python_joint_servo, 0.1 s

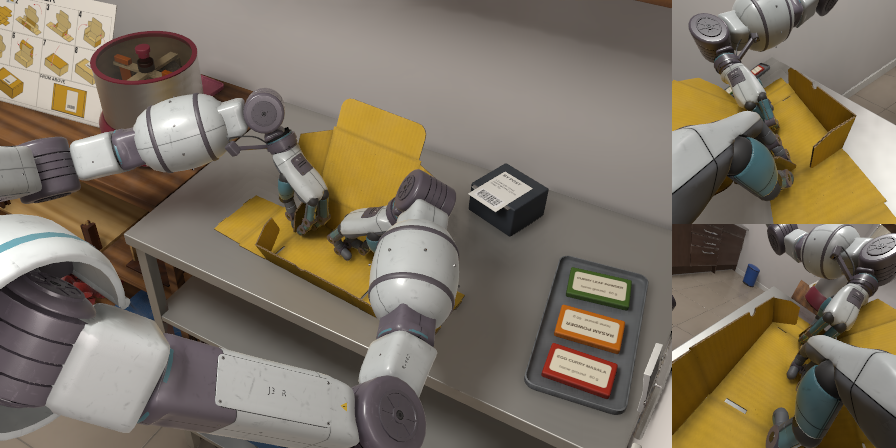R joints 65 33 -40 82 83 -82 -65, 731 -147 2, 1 3 -100, -5 100 3, 34, tips 25 19 132, 24 93 135, 9 54 93. L joints 73 25 -51 83 76 -79 -44, 733 13 25, -4 7 -100, -5 100 7, 0, tips 23 -47 152, 31 -64 153, 7 -64 153. Torso joints 473. Base. Camera -144 -808 1085, 58 48 -66, 63 -78 -2
right.servo_j([1.143, 0.572, -0.694, 1.440, 1.447, -1.437, -1.127])
right.gripper.move(0.034)
right.move_thumb(0.025, 0.019, 0.132)
right.move_index(0.024, 0.093, 0.135)
right.move_middle(0.009, 0.054, 0.093)
left.servo_j([1.283, 0.431, -0.897, 1.457, 1.323, -1.377, -0.767])
left.gripper.move(0.000)
left.move_thumb(0.023, -0.047, 0.152)
left.move_index(0.031, -0.064, 0.153)
left.move_middle(0.007, -0.064, 0.153)
torso.move(0.473)
base.move(0.000, 0.000, 0.000)

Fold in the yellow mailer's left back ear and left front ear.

right.servo_j([1.130, 0.563, -0.698, 1.409, 1.448, -1.424, -1.155])
right.gripper.move(0.044)
right.move_thumb(0.028, 0.013, 0.132)
right.move_index(0.023, 0.101, 0.138)
left.servo_j([1.281, 0.416, -0.906, 1.421, 1.322, -1.374, -0.793])
left.move_thumb(0.025, -0.072, 0.142)
left.move_index(0.029, -0.050, 0.146)
left.move_middle(0.007, -0.059, 0.150)
torso.move(0.472)
